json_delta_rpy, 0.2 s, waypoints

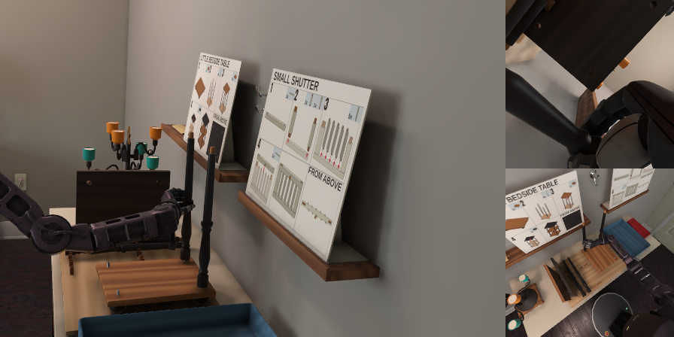R 662 -166 228, 93 37 -2, -37 93 2, 19, tips 13 22 104, 17 51 105, 4 56 105, -10 52 102, -23 51 91. Base. Camera 66 -1574 707, 48 85 -23, 88 -47 9

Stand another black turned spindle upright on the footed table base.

{"arm": {"position": {"x": 0.2, "y": 1.0, "z": -3.3}, "rotation": {"roll": 0.0, "pitch": 0.1, "yaw": 0.0}, "grip": 0.05, "thumb": {"thumb_x": -2.5, "thumb_y": 25.4, "thumb_z": -9.2}, "index": {"index_x": -0.3, "index_y": -10.8, "index_z": -3.9}, "middle": {"middle_x": -0.5, "middle_y": -6.1, "middle_z": -1.8}, "ring": {"ring_x": 0.3, "ring_y": -4.7, "ring_z": -1.7}, "little": {"little_x": 0.3, "little_y": -1.5, "little_z": -0.4}}}
